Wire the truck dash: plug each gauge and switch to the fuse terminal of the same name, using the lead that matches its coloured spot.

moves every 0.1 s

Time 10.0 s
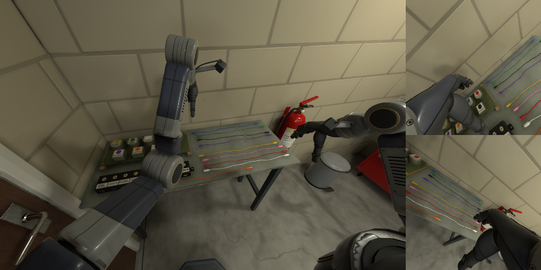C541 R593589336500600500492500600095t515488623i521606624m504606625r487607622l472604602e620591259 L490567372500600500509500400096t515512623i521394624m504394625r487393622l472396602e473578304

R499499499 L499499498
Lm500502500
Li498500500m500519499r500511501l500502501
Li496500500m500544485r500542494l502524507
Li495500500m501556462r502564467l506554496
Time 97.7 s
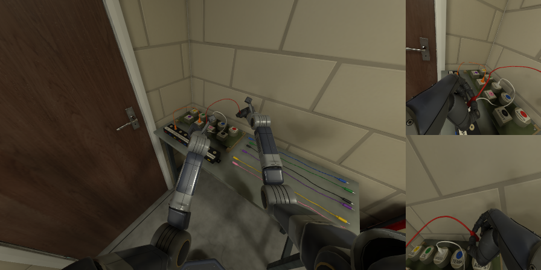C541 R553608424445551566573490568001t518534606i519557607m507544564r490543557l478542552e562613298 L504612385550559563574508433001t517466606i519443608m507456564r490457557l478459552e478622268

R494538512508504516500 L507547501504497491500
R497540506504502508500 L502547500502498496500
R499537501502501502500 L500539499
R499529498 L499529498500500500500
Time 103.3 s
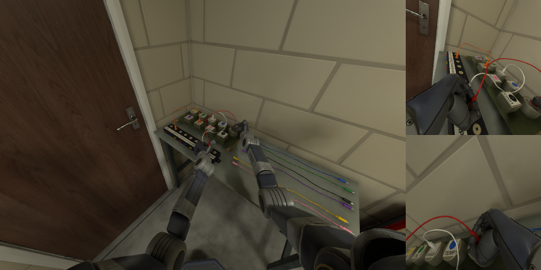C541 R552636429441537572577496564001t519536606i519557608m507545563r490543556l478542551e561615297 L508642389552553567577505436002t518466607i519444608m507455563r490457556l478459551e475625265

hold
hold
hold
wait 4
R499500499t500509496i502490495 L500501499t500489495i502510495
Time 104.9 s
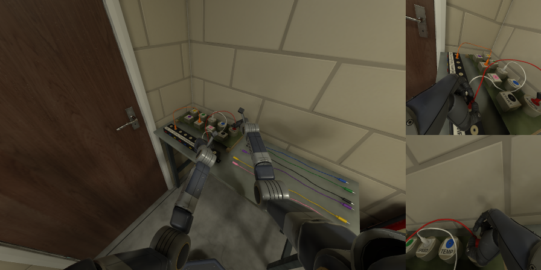C541 R552631428450562560577500564006t518531606i518562608m507544567r490542558l478541552e557611301 L509637389550563560577500436006t518469606i518438608m507457568r490458559l478460555e478622268

Rm500499507r500500504l501499503 L499499499500500500500t499499500m500500506l500501502
R499499498500500500500t499500500m500500505r500499503l501498505 Lm500499504r500500504l501500502
Rm500500504r500500502l500499504 Lm500499503r500500502
R499499499 Lr500500502
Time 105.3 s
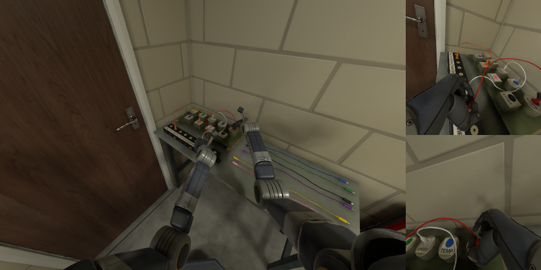C541 R552631428450563559576500564005t517532606i518562608m507543573r490541563l478539558e557610301 L509637388550563560577500436006t517469607i518438608m507457574r490459564l479461558e478622268

Rr500500502 Ll500500502
Rt500504500i500496500r500499503l501500501 Lt500496500i500504500r500501502
Rt500505500i500495500 L500500500t500495500i500505500
R499500499i500495500 Li500505500
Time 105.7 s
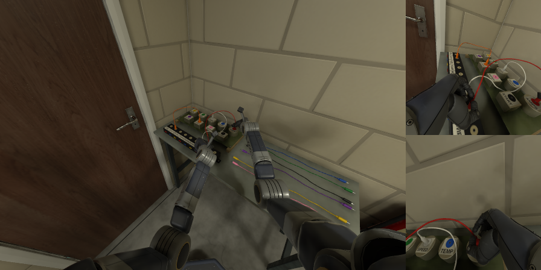C541 R552631428450563559576500564001t517535606i518558608m507543574r490540566l479539559e557610302 L509637389550563560577500436001t517465607i518442608m507457574r490460566l479461559e478622268

Ri500495500 L499499500i500505500
R499500499i500495500 Lt500499500i501505500
Rt500501500i501495500 L499500499t500499500i501505500
R499500499t500502500i501495499 L499501499t500498500i501505500
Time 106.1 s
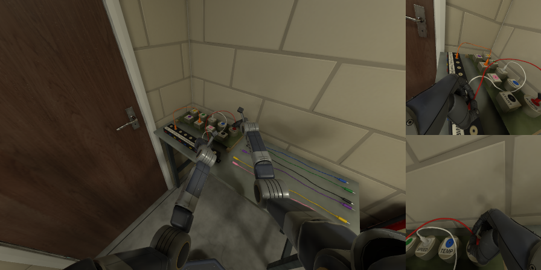C541 R552632428450563559576500564000t517537606i519553608m507543574r490540566l479539559e557610302 L509638389550563560577500436000t517463607i519447608m507457574r490460566l479461559e478622268

R499502499t500503501i501495499 L499503498t500497500i500505499
R499504498t500499500i500499499 L499505498t500495500i500500499
R499508498t500502499i500497498r500500499 L499508498t500498498i500502498
R500511498t500506497i501493496m500500497r500500497l500500498 L498512498t500495497i501506497m500500498r500499498l500500499
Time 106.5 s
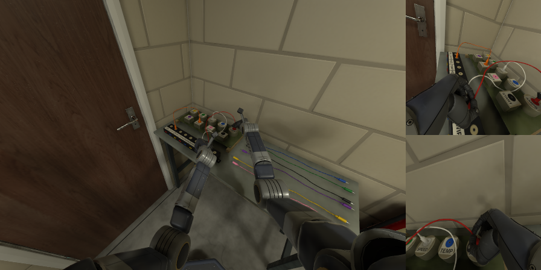C541 R552632429450562560576499564000t518537606i519552608m507543574r490540566l479539559e557610302 L509638389550562560577501436000t518462606i519446608m507457574r490460566l479461559e478622269

R500514498t501509496i502491495 L498515499t500494496i502510495m500500497r500500497l501500497
R500517498m500500497r500500497l501500497 L499517499t500493497i502510495m500500497
R500519498t500508497m500500497r500500497l501501497 L498519499m500500497r500500497
R500521499m500500497r500500497 L498521499m500500497r500500497l500500498
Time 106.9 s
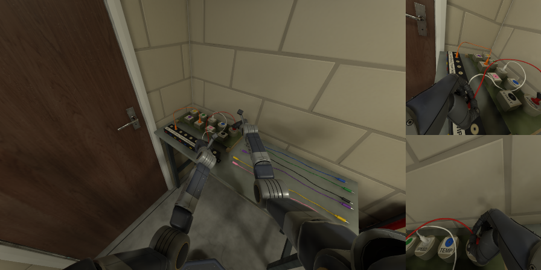C541 R552633430450561561576498564000t519538605i519551607m507543570r490540562l479539556e557610304 L509640391551561561577501436000t519462605i519448607m507456570r490460563l479461556e478623270

Lm500500497l500500498
Rm500500497r500500497l500500498 L498520499m500500497r500500497l500500498
R500516498 Lm500500497r500500497l501499498
Rm500500497r500501497l500500498
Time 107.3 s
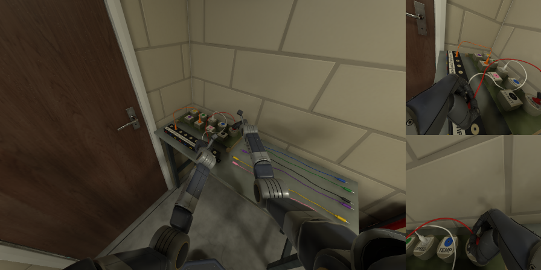C541 R552634430450561561576499564000t519538605i519551607m507543567r490540559l479540554e557610304 L509641391550561561577501436000t519462604i519448607m507456567r491460560l479460554e477623270

Lm500500497r500499497l500499498
Rm500501497r500501498l500501498
hold
Lm500499498r499499499l500499499
Rm500501499r500501499l500501499
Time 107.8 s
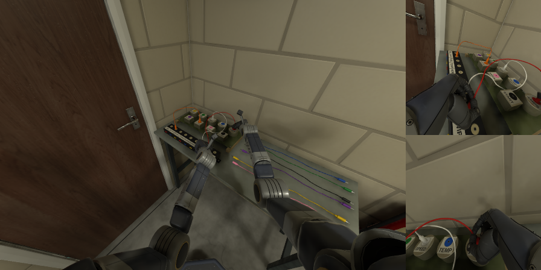C541 R552634430450561561576499564000t519538605i519551607m507544563r490541557l478541551e557610304 L509641391550561561577501436000t519462604i519448607m507456564r490459557l479459552e477623270

hold
Lr500499499
R500515497r499501500 L498515498
R499507498499500500500t499504499i500498498m500499503r500500501l500499501 L499508499499500500500t499497499i501504497m500500503r500500501l500500501
R499500499500500500500t499496502i499507500m499498507r500499506l501498505 L499501499500500500500t498504502i499494500m499501506r500501503l501501504
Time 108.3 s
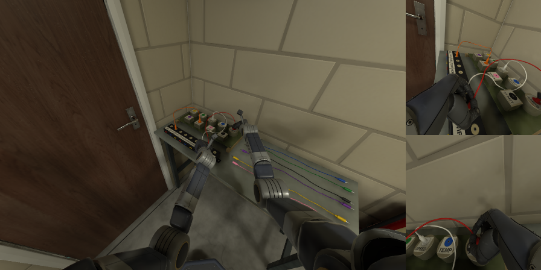C541 R552634430450562561576499564000t519538605i519551607m507545563r490542556l478541551e557610303 L509640390551561561577501436000t519462605i519448607m507455563r490458556l478458552e477623269

R499498498t499492503i499512501m499499507r500497506l501498507 L498499498t498508503i498488500m499499508r500502508l500501505
R501496496t499490503i498513501r500499508l501499506 L497498496t498510504i498488501m500500506r500501505l500501504
R504492493i499508501m500500502 L495492494t499507502m500499504
R506487490t499497499m500500502l500500502 L493488490t500503499r500500502l500500502
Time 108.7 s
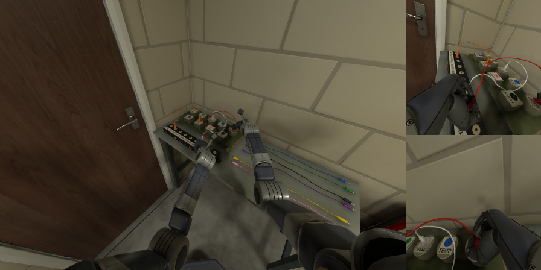C542 R553632427450562561576499564010t518529608i518565608m506544570r490540565l479539558e557612300 L508639388550562561577501436010t517471608i518436608m506455571r490460563l478460556e476623266

R507483488t500500499m500500502 L492484488m500500502
R507479489m500500504l500500501 L492480489t500500499r500500502
R504476493m500500502 L494475493r500500502
R502471496500499499500m500500502 L497469497500501501500m500501501l500501501
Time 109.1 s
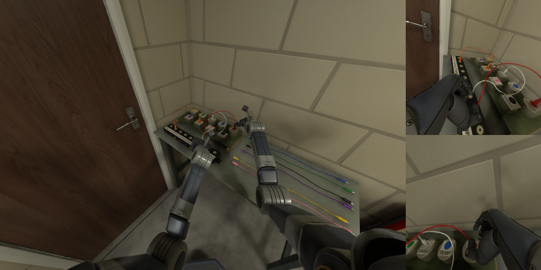C541 R556624424450562561577499564010t517529607i518565608m506543573r490540566l479539559e559614299 L505631384550561561577501436011t517471606i517435608m506456573r490460565l478460558e476625265

R508465490497498496500 L497460498499505506500e509490511
R518464481494496492500 L494455496497510511500m500501501
R528468471492494488500 L493456493495515516500l501500501
R534475464489492484500 L492462492493518520500l501500501
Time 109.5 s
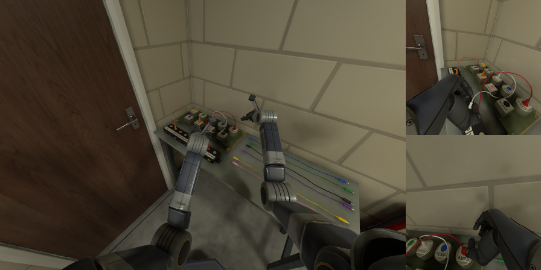C541 R564610416454571553573495569010t518529607i518565608m506543574r490540566l479539559e563611299 L503613382548572551566509425011t517471607i517435608m506457574r490460566l478461559e479620271

R537481461488491483500 L491471492493519521500
R538485461487491482500 L491480493494519521500
R538489460487491482500e527493497 L491488493494519521500
R539491459487491482500 L492492492493519521500
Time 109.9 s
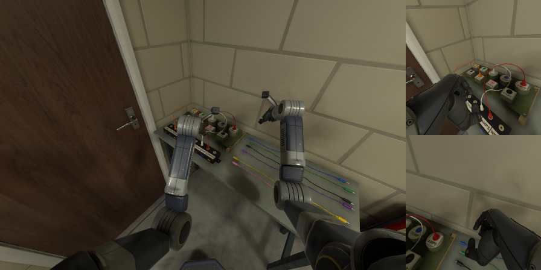C541 R581604398471590533561491579010t518529607i518565608m506543574r490540566l479539559e574609298 L499604379533589530537517409011t517471607i517435608m506457574r490460566l479461560e478614280

R539493459487491482500 L492494491493519521500
R539493460487491482500 L492494491493519521500
R536494462488492483500 L493494492494518520500
R532495465489493485500 L493495493495516518500
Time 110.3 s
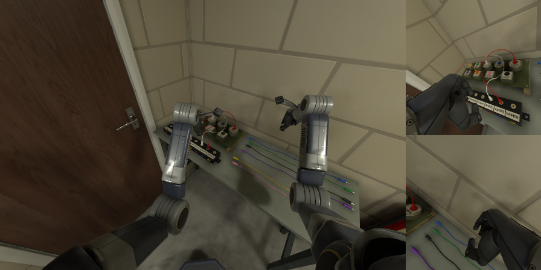C541 R599601380494599513548492587010t518529607i518565608m506543574r490540566l479539559e584607295 L495602375509599514505514401011t517471607i517435608m506457574r490460566l479461560e476608287

R528496470490493487500 L494496493495514515500
R524496475492494488500 L495496494495512513500
R518497479493496490500 L496496495497510511500
R514497484495497493500 L496498496498507508500
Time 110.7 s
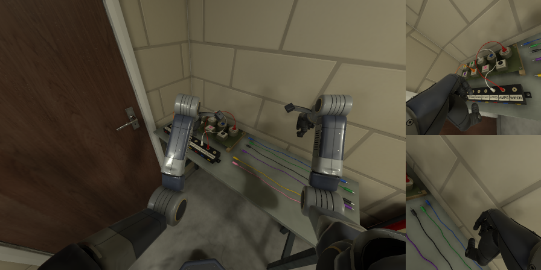C541 R611600368511599500539496592010t518529607i518565608m506543574r490540566l479539559e590606291 L493600372490599507484506401011t517471607i517435608m506457574r490460566l479461560e475604291

R507498491 L498499497498504504500
R501499496499500499500 L499499498
hold
R499499499500500500500
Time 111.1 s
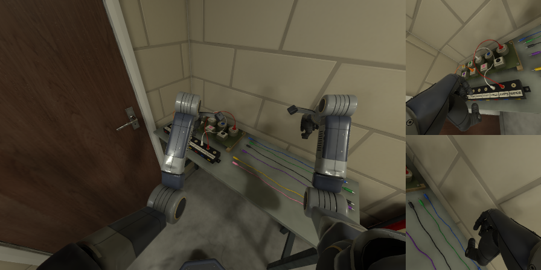C541 R613600366514599498538497593010t518529607i518565608m506543574r490540566l479539559e591606291 L492600372487599506480503402011t517471607i517435608m506457574r490460566l479461560e475604292

hold
hold
R499499499
hold
B501503493
